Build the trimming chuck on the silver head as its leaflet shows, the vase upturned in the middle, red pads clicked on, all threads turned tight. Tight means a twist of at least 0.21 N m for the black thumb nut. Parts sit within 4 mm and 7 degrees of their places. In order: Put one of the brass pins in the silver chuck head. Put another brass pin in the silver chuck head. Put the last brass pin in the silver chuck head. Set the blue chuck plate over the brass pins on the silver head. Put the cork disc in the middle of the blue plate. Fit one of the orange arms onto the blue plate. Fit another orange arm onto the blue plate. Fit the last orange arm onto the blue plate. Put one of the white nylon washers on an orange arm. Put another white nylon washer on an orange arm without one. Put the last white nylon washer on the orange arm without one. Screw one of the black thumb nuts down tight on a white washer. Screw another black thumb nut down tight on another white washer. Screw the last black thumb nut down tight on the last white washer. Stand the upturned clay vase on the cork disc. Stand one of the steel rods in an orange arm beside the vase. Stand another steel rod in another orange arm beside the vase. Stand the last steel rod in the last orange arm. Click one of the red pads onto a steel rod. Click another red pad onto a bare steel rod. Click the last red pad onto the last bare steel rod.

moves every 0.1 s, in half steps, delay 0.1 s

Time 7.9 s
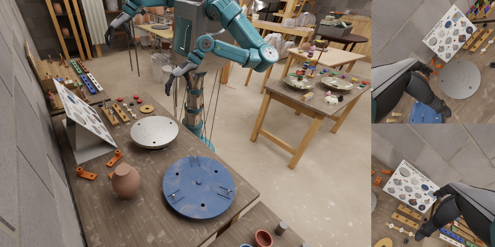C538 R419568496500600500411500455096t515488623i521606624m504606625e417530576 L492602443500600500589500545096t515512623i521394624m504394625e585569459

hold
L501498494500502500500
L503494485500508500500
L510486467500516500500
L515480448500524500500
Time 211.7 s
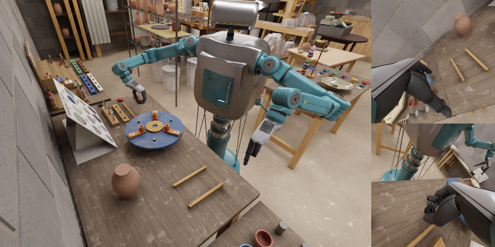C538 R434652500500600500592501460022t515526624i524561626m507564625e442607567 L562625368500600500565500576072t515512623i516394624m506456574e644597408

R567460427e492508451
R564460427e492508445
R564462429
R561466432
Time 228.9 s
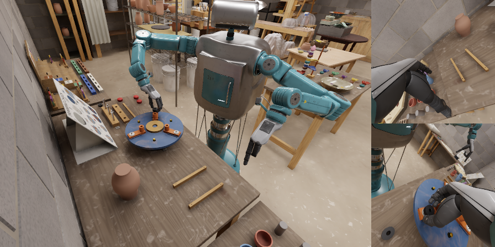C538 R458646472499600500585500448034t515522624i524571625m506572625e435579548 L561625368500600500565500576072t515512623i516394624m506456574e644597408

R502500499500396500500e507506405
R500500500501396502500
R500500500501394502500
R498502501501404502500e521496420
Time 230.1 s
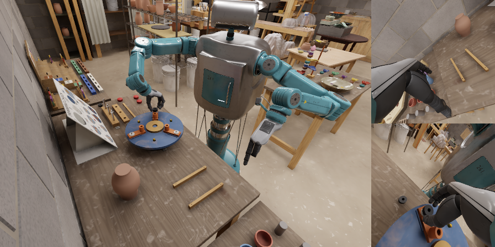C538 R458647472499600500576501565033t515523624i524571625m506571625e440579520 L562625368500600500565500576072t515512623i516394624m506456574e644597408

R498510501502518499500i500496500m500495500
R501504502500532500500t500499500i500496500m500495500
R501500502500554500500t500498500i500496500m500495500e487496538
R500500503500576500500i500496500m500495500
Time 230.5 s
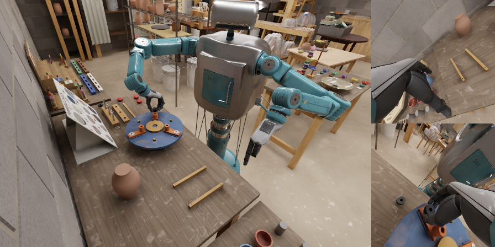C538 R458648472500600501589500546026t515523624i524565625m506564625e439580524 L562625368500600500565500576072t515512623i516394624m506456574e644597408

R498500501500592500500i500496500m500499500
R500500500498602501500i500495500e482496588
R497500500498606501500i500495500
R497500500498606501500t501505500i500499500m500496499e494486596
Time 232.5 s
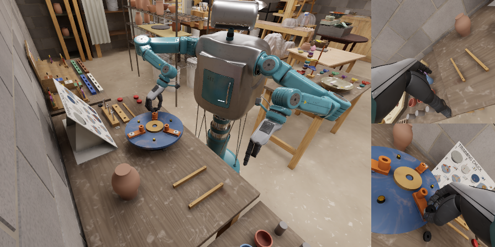C538 R458648472501600499408500461021t518528624i525562625m506566626e436583537 L561625368500600500565500576072t515512623i516394624m506456574e644596408

R503498508503600500500e522486401
R503498508504582502500e524470417
R503498508502560503500t496508498e520470444
R506498508501532502500e512482470
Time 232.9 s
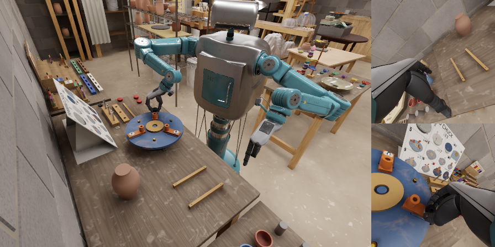C538 R458648472500600499402500520021t518528624i524562625m506565626e440579521 L561625368500600500565500576072t515512623i516394624m506456574e644596408

hold
hold
hold
R501498502500500500500t495508498m500489496
hold
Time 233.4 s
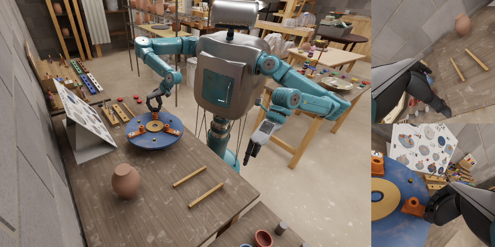C538 R458648472499600499403500525021t518527624i524562625m506565626e440578520 L561625368500600501565500576072t515512623i516394624m506456574e644596408

hold
Rt495510497i499495498m499490496
R501500502500500500500
hold
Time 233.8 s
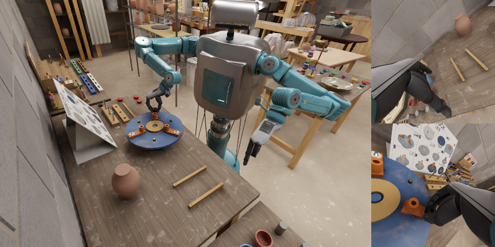C538 R457648471499600498403500525021t516527624i524561625m506564626e440578520 L561625368500600500565500576072t515512623i516394624m506456574e644596408

R501498502
hold
Rt497508498i499496499m500492497
R504498505503496500500t499504500i500499500m500496499
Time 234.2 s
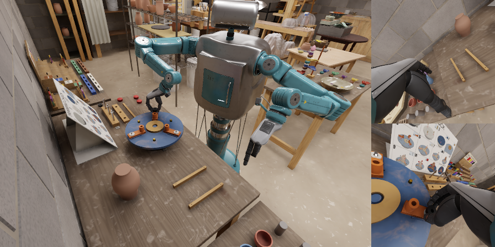C538 R457648471500600498403500526021t515526624i524560625m506564626e440578520 L561625368500600500565500576072t515512623i516394624m506456574e644596408

R507498509506494501500t501500500i500501500m500501500e502486496
R507494509506482501500t500499500i500501500e503470498
R505490506503468500500t499498499i500501499m500501499e499468511
R501490504502446499500t499497499i499500499m500502499e490474536
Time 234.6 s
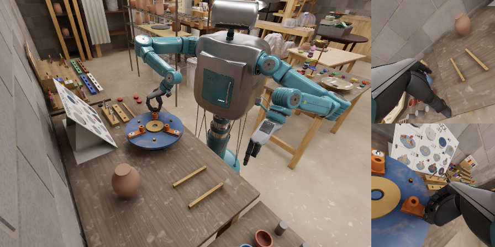C538 R458647472499600500401499517025t516525624i525565626m506566627e440574521 L561625368500600501565500576072t515512623i516394624m506456574e644597408

R501494502502424499500t499495500i499502499m500505500e481488560
R500498500500408500500t499497501i499506500m500506500
R500500500500400500500t500499501i499506500m500504500
R500498500500398500500t500501500m500501499e486492608
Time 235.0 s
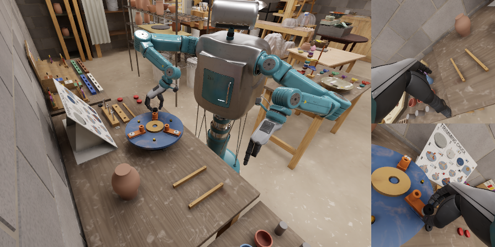C538 R458647472500600501408500462035t515521624i524570625m506571626e436572536 L561625368500600500566500576072t515512623i516394624m506456574e645596408

R500498500499396498500i500501500
R500498500499396498500
R498500501500396500500
R498500501500410500500
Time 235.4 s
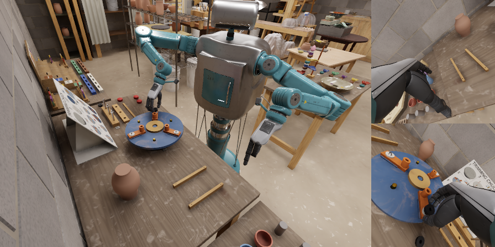C538 R458647473499600501459501409035t515522624i524572625m506572625e436571557 L561625368500600500566500576072t515512623i516394624m506456574e644596408

R499498498499426498500e508466517 Le500498500
R499498498500436497500
R496498498499442498500
R496500498500446500500e500496490
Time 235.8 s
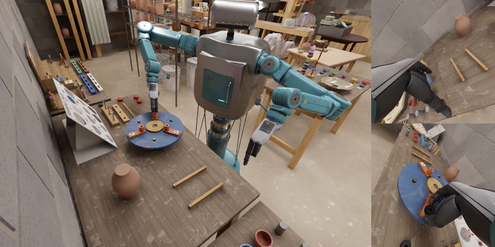C538 R458646473500600501512501401034t515522624i524572625m506571625e438564557 L562625368500600500565500576072t515512623i516394624m506456574e645596408

R498500497500448500500e492532503
R503502500500446500500m501502501e492552503
R503502500500438500500e491560492
R503502500502420499500m501504501e491560472
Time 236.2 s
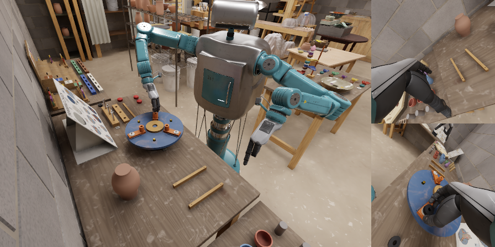C538 R458646472499600500548501412033t515522624i524572625m506569625e436573557 L561625368500600500565500576072t515512623i516394624m506456574e644597408

R501500502502404499500
R501500502502398499500
R502500499500396500500m500499500
R500500497500394500500e507508405
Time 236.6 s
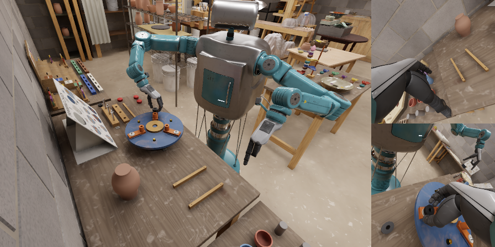C538 R458646473500600500593501462035t515522624i524572625m507572625e435580544 L562625368500600500565500576072t515512623i516394624m506456574e644596408

R500500500500394500500
R501502502501396502500e518500407
R500502500501402502500
R497500500502420503500e521486433
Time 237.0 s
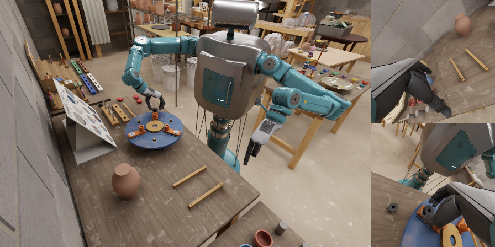C538 R458646472501600499593500536034t515522624i524572625m507571625e438581526 L561625368500600500565500576072t515512623i516394624m506456574e645596408

R498500501502444503500
R498500501501472502500
hold
hold
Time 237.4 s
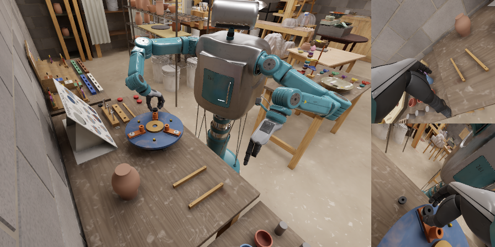C538 R458646472501600500576499565034t515522624i524572625m507571625e440579520 L562625368500600500565500576072t515512623i516394624m506456574e645596408

hold
R500506500500502503500t500504500i500496500m500495500
R498510501500506503500
R498508501498516501500t500504500i500495500m500495500
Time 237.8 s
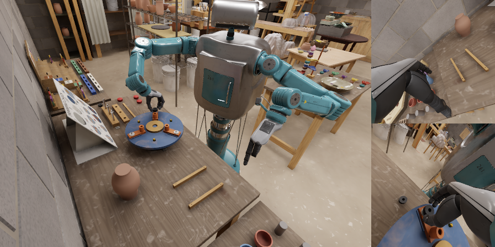C538 R458647472499600500577500564029t515524624i524569625m507568625e440580520 L562625368500600500565500576072t515512623i516394624m506456574e645596408

R500504500500530500500t500499500i500495500m500495500
R500500500500554500500t500498500i500495500m500495500e487498538
R500500500498578501500i500495500m500499500
R498500501498594501500i500495500e480496582
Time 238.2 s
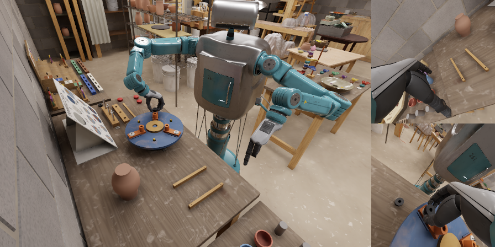C538 R458648472498600500595501532026t515523624i524564625m507565626e438580528 L562625368500600500565500576072t515512623i516394624m506456574e645596408

R498500501497602500500t500504500i500499500m499497499
R499498498497604500500t501509499i499498499m499494498e488490591
R499500498499606498500t501514497i499496498m499491497
R497500500497606500500i499495498
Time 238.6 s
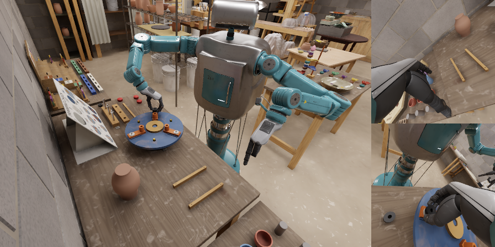C538 R458648473498600501591502459023t515526624i524562625m506565626e435578546 L562625368500600501565500576072t515512623i516394624m506456574e645596408

R497498500497602500500t501513497i499494498m500490497e505478580
R498498501497588500500i499493498
R498498501497574500500
R498500501497566500500
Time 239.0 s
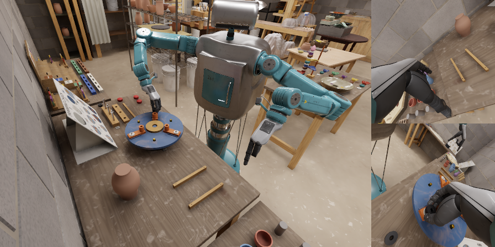C538 R458648472499600501548501412022t515527624i524562625m507565626e436574558 L562625368500600500565500576072t515512623i516394624m506456574e645596408

R500500503499564498500e504498522
R501500502500564500500e502524522
R500500503500566500500
R497500502500572500500
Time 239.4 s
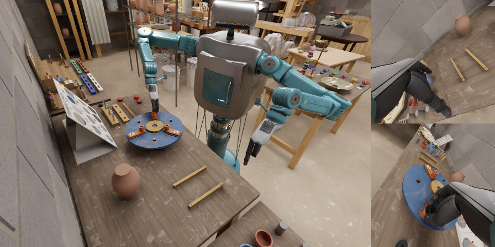C538 R459648472499600500504500400021t514528624i524562625m507566627e437577562 L562625368500600500565500576072t515512623i516394624m506456574e645596408

R497502502501584502500
R497500502500592503500t502510497m499487494
R497500502498600501500
R498500504498604501500e494516408
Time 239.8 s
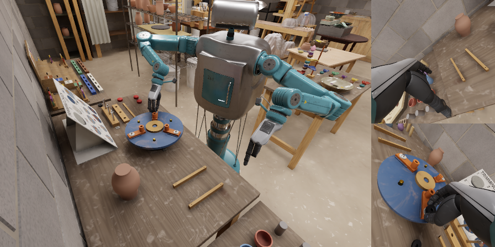C538 R458648472500600500444500417021t516528624i524562625m507566626e435582554 L562625368500600500565500576072t515512623i516394624m506456574e645596408

R498500504500606500500
R499498506501606502500
R502498506501606502500e517512392
R502500506501600502500e522484399
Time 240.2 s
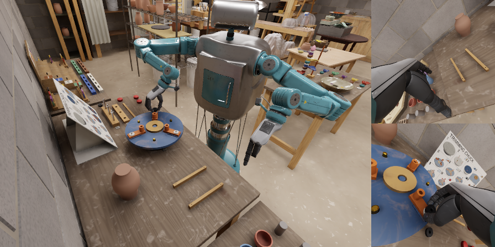C538 R458648472500600499402500479022t517527624i524563625m507565626e437585532 L561625368500600500565500576072t515512623i516394624m506456574e644596408

R502498506501582502500e523466419
R502498506501560502500t498510498e518470445
R504498505503532500500
hold
